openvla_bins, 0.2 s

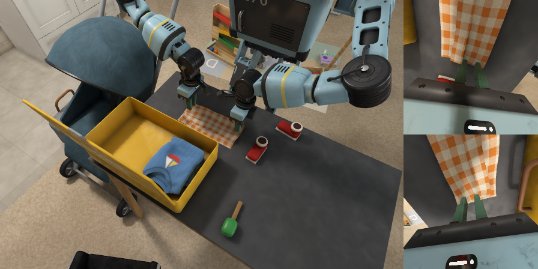R -42 -119 1007, -3 60 80, -53 67 -52, 17. L 140 -32 948, -3 61 79, 53 -66 53, 17. Base. Camera 806, 0 -57 -82

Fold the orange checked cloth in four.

129 131 136 132 129 126 40 129 130 136 131 129 126 40 128 128 128
